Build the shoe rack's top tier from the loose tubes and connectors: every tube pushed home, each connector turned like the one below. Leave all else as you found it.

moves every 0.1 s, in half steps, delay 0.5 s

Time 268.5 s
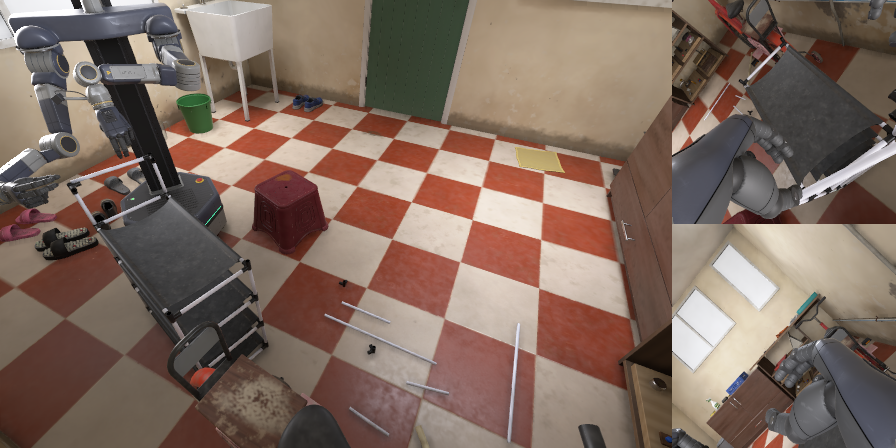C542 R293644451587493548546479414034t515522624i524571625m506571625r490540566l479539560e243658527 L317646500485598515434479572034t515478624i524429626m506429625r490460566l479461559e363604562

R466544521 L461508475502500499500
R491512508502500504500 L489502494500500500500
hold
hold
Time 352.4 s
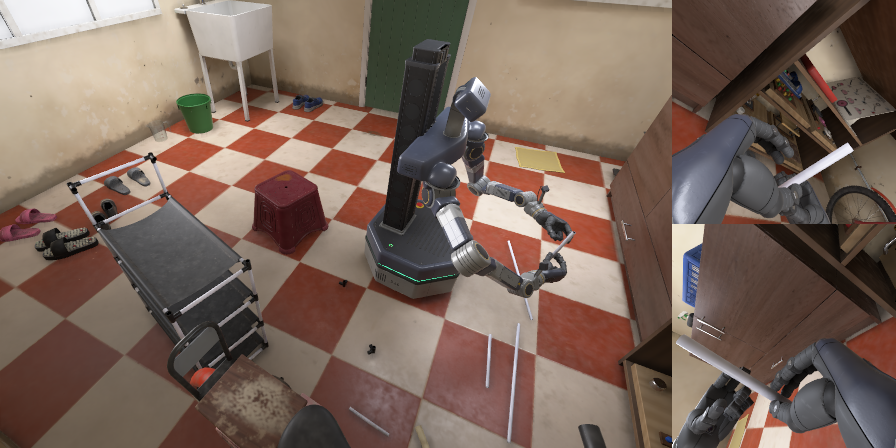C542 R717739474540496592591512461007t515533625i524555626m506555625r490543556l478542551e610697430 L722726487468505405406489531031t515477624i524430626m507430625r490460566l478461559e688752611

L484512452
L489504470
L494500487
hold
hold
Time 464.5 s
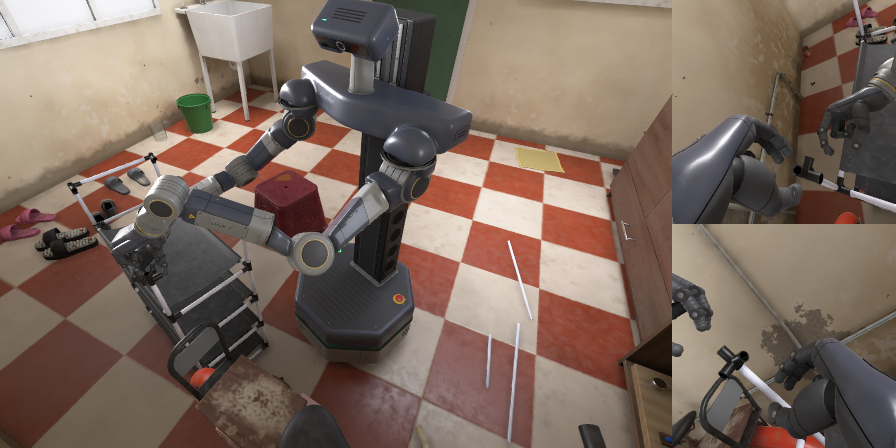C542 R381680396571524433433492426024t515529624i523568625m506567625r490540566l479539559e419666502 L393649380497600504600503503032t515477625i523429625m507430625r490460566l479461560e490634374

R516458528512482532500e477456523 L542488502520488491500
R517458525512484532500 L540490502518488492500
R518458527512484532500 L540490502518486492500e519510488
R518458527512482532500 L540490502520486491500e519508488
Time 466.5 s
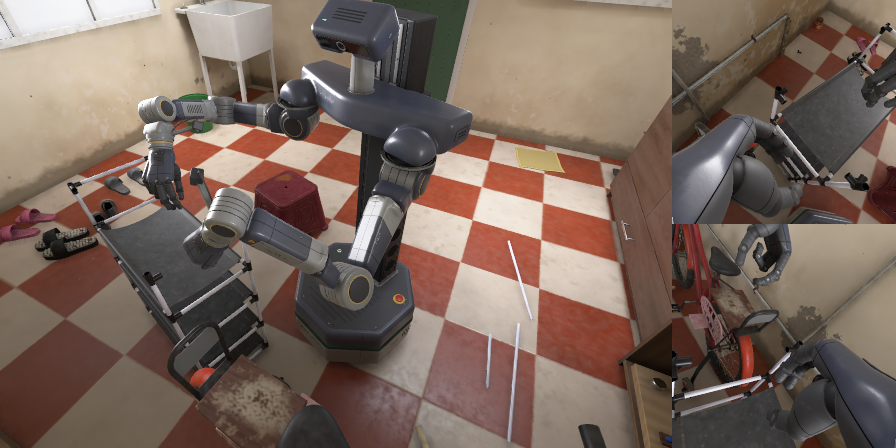C542 R396641429505600495509495401028t515525624i523569625m506569626r490540566l479539560e404620527 L435637385503570572584460536032t515477625i523429625m507430625r490460566l479461560e510647363

hold
R504498500 L503498501
hold
hold
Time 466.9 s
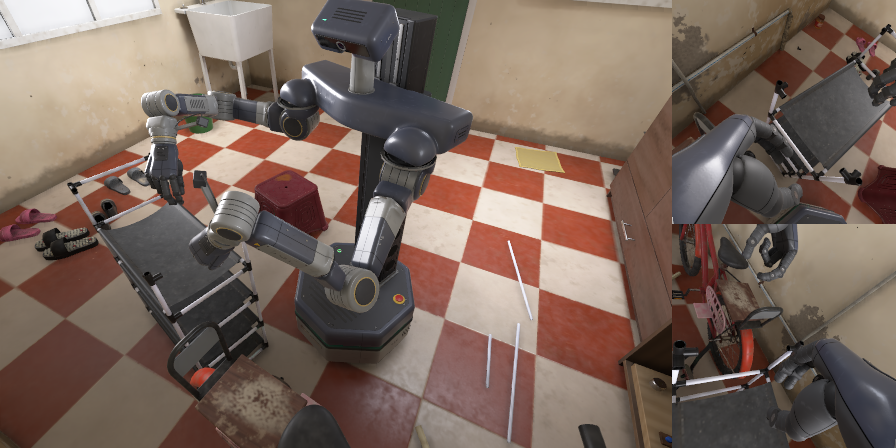C542 R396639430500600497512497401028t515525624i523569625m506569626r490540566l479539560e404617527 L437637386503567574583457536032t515477625i523429625m507430625r490460566l479461560e513647362

hold
B497500502
B487501510
B473503520
B459504529
R511494504 B449505536
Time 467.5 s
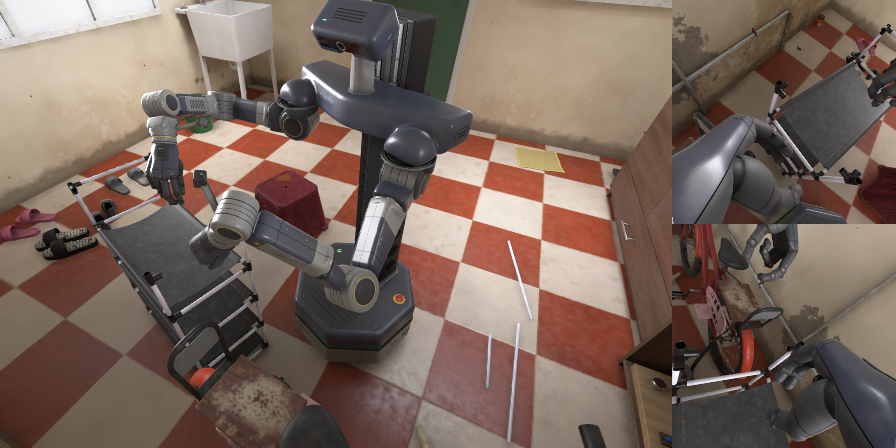C542 R397639430500600497512497401028t515525624i523569625m506569626r490540566l479539560e404617527 L437637386503567574583457536032t515477625i523429625m507430625r490460566l479461560e513647362

B442505541
B440504544
B441504543
B446504540
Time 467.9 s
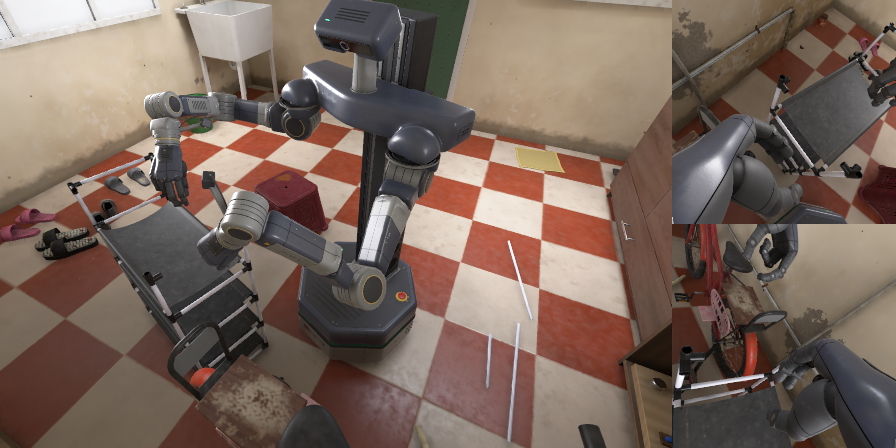C542 R402640429501600498515497401028t515525624i523569625m506569626r490540566l479539560e407617527 L443638386501567574581457538032t515477625i523429625m507430625r490460566l479461560e521647365

B454504533
B466503526
B479502516
B492501507
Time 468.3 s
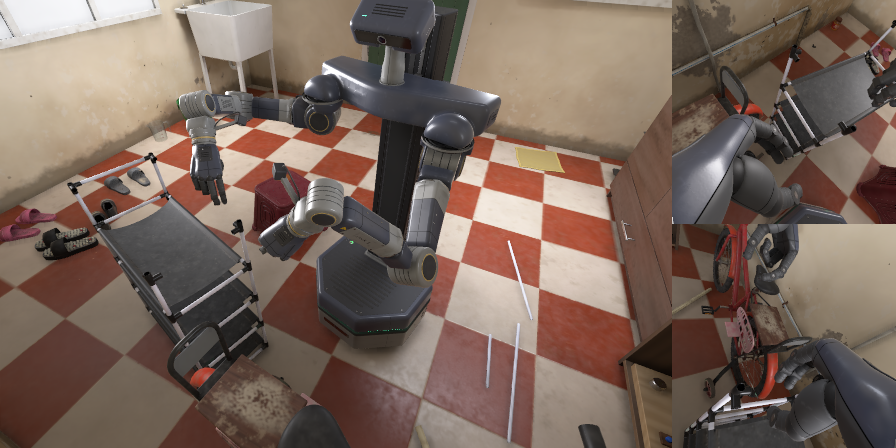C542 R424639431501600497525497403028t515525624i523569625m506569626r490540566l479539560e421617528 L471637392493567574577457547032t515477625i523429625m507430625r490460566l479461560e553647381

B497504507
B496509516
B492516528
B488522538
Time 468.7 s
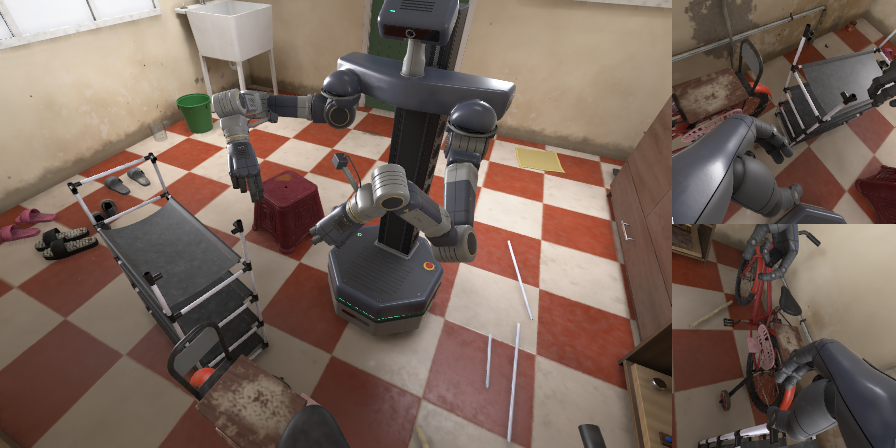C542 R447639434501600498536497407028t515525624i523569625m506569626r490540566l479539560e431617530 L498637401484567572572457555032t515477625i523429625m507430625r490460566l479461560e578647397

B484527548
B481531557
B479535564
B477538569
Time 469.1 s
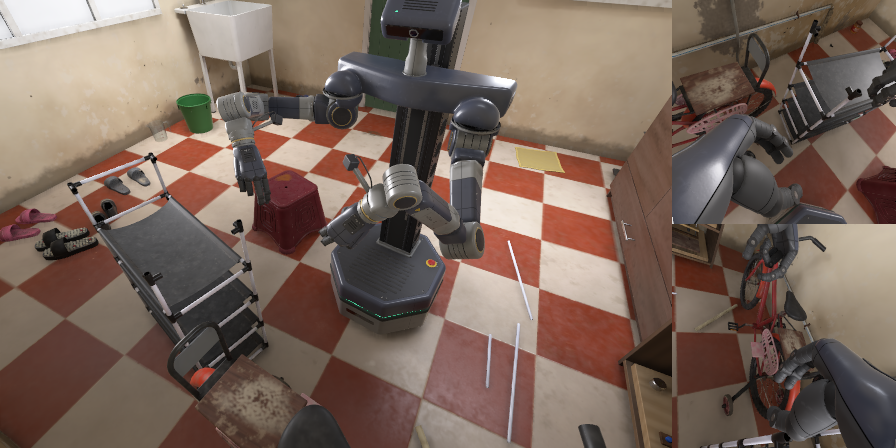C542 R452640433502600498539497408029t515525624i523569625m506569626r490540566l479539560e434617527 L503638401482567572569457558032t515477625i523429625m507430625r490460566l479461560e585647400

B475540574
B474542577
B474542579
B474542578
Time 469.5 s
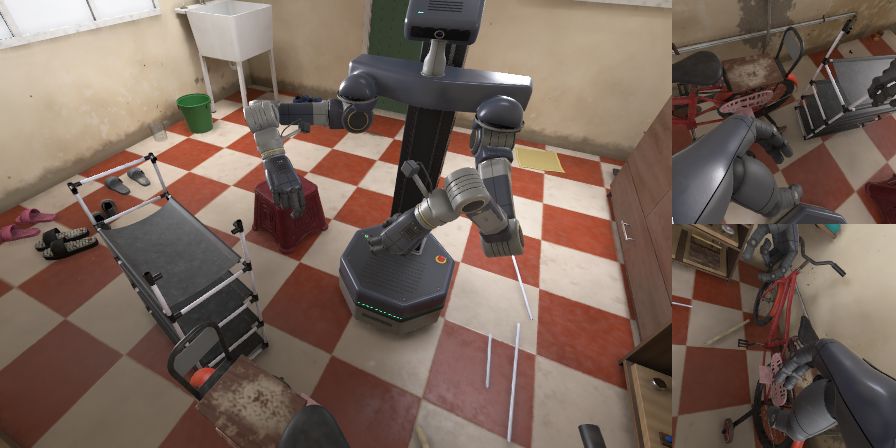C542 R475639419502600498550497414029t515525624i523569625m506569626r490540566l479539560e446617509 L530637395473567569562457566032t515477625i523429625m507430625r490460566l479461560e614647404

B475541576
B477539572
B478536567
B480533560
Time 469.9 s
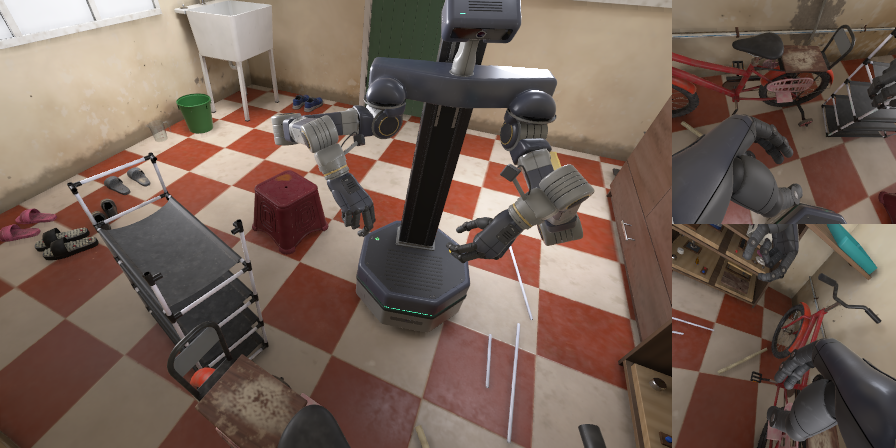C542 R522639402502600498570497429029t515525624i523569625m506569626r490540566l479539560e469617484 L581637391457567560544457579032t515477625i523429625m507430625r490460566l479461560e656647419

B483528552
B487523543
B490518533
B493513522
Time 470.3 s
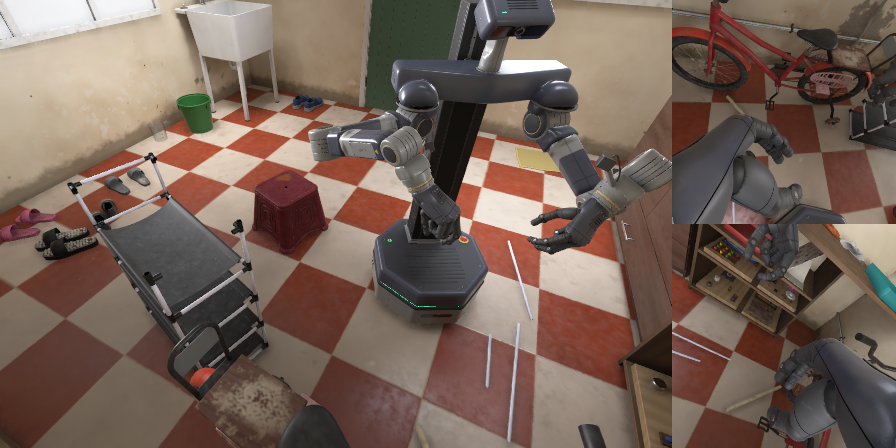C542 R570639397502600499585498447029t515525624i523569625m506569626r490540566l479539560e499617464 L630637400444567549524457587032t515477625i523429625m507430625r490460566l479461560e696647444

B497507511
hold
hold
hold
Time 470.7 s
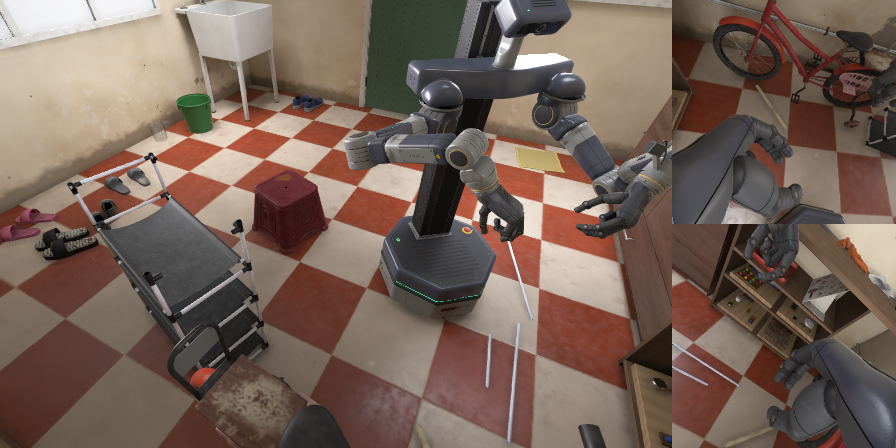C542 R603639400502600499592498461029t515525624i523569625m506569626r490540566l479539560e522617454 L662637413437567539510457590032t515477625i523429625m507430625r490460566l479461560e720647467

hold
hold
hold
hold
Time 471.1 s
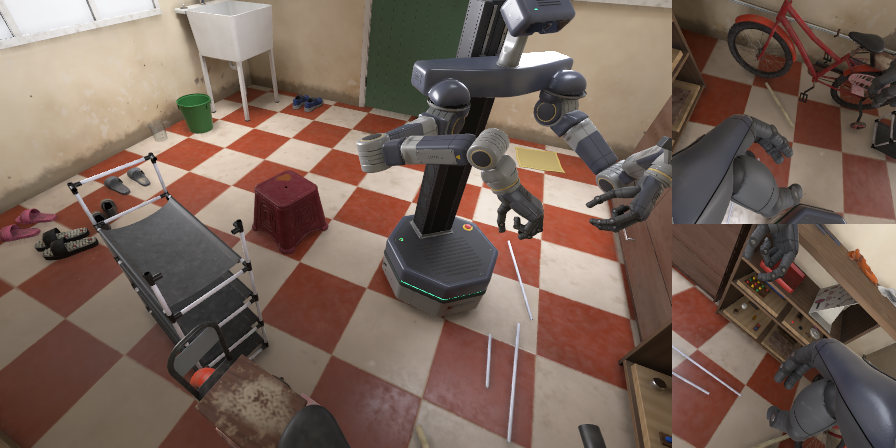C542 R612639401502600499594498465029t515525624i523569625m506569626r490540566l479539560e529617453 L670637417435567536506457590032t515477625i523429625m507430625r490460566l479461560e726647473

hold
R501504502 L501504502
R501512502e501514497 L501512502e500514500
R501520502e501524497 L501522502e499524498
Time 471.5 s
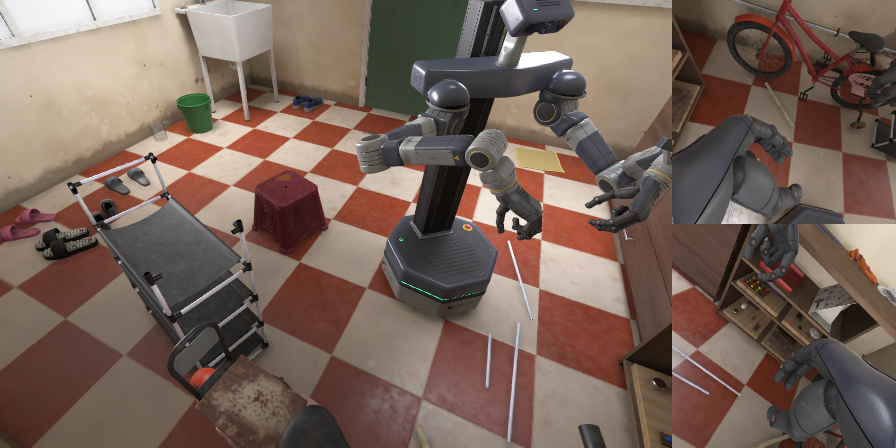C542 R611639401503600499594497465029t515525624i523569625m506569626r490540566l479539560e528617453 L669637417436567536506457590032t515477625i523429625m507430625r490460566l479461560e725647473

R501528502e501532497 L501528502e499530498
R501536502e502536499 L501534502e500536500
R501544502e502544499 L501544502e501544502
R501550502e502550499 L501552502e499550503
R501548502e502548499 L501548502e499548503
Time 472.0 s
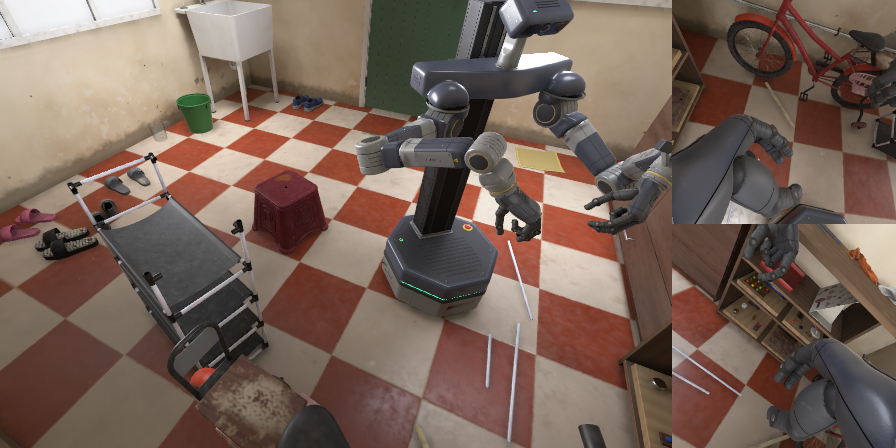C542 R611641401503600499594497465029t515525624i523569625m506569626r490540566l479539560e528618453 L669638417436567536506457590032t515477625i523429625m507430625r490460566l479461560e725648473

R501544502e500544500 L499544503e498544501
R499540503e502542499 L499540503e500542500
R501538502e501542497 L501540502e500542500
R501538502e501542497 L501540502e500542500
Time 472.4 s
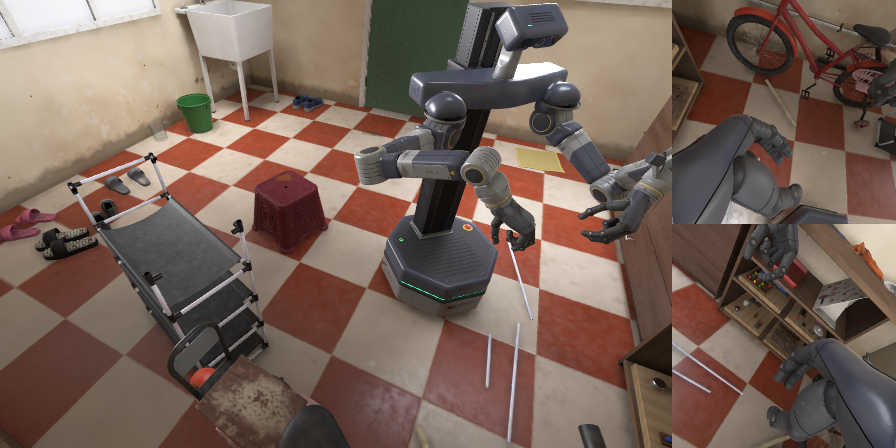C542 R611651401503600499594497465029t515525624i523569625m506569626r490540566l479539560e528626453 L669648417436567536506457590032t515477625i523429625m507430625r490460566l479461560e725656473

R501538502e501540497 L501538502e500540500
R501540502e502542499 L501540502e500540500
R501538502e502540499 L501540502e500540500
R501536502e501540497 L501538502e500540500
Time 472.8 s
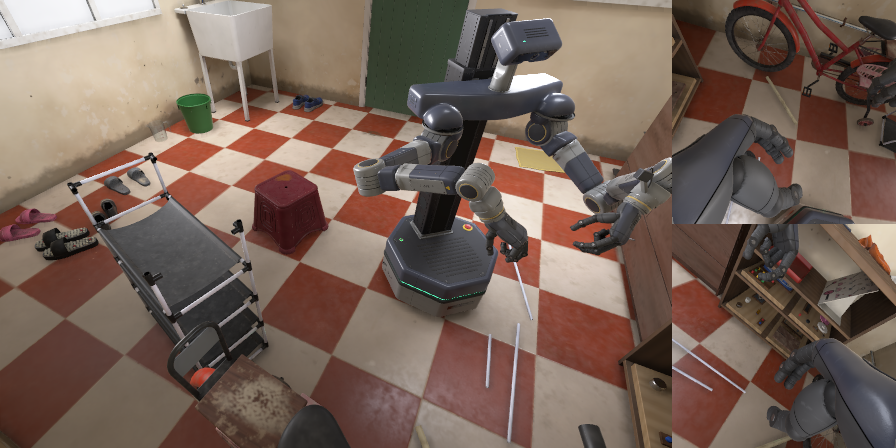C542 R611660401502600499594497465029t515525624i523569625m506569626r490540566l479539560e528636453 L669657417436567536506457590032t515477625i523429625m507430625r490460566l479461560e725667474

R501536502e501538497 L501536502e499538498
R501540502e502540499 L501538502e500540500
R501540502e502540499 L501538502e500540500
R501536502e502540499 L501538502e499540498
